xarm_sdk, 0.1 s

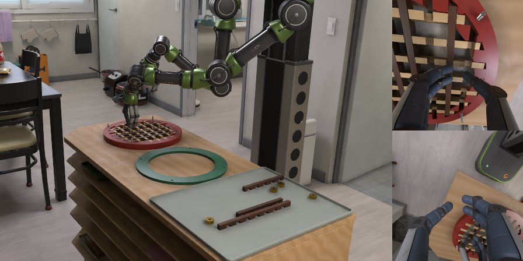R 380 -402 973, 0 0 -100, -50 87 0, 17, tips 0 -17 145, 12 16 146, -12 16 146. L 557 -257 882, 0 0 -100, -2 -100 0, 17, tips 0 18 146, 12 -16 147, -12 -16 147. Base. Camera 1501 1530 1527, -56 -76 -32, -81 58 3
right.set_servo_cartesian([379.6, -402.2, 972.7, 179.9, 0.4, -149.9])
right.set_gripper_position(113)
right.move_thumb(0.0, -17.5, 145.5)
right.move_index(11.5, 16.2, 146.4)
right.move_middle(-11.5, 16.4, 146.5)
left.set_servo_cartesian([556.8, -257.2, 881.7, -179.7, -0.2, -1.0])
left.set_gripper_position(113)
left.move_thumb(0.0, 17.7, 145.8)
left.move_index(11.5, -16.1, 146.7)
left.move_middle(-11.5, -16.1, 146.8)
base.move(0.0, 0.0, 0.0)

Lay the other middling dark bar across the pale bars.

right.set_servo_cartesian([379.8, -402.5, 972.7, 179.9, 0.3, -149.9])
right.set_gripper_position(116)
right.move_thumb(0.0, -17.2, 145.9)
right.move_index(11.5, 15.8, 146.5)
right.move_middle(-11.5, 16.0, 146.6)
left.set_servo_cartesian([556.4, -248.5, 909.5, -179.7, -0.1, -3.0])
left.set_gripper_position(115)
left.move_thumb(0.0, 17.6, 145.8)
left.move_index(11.5, -15.7, 146.8)
left.move_middle(-11.5, -16.0, 146.8)
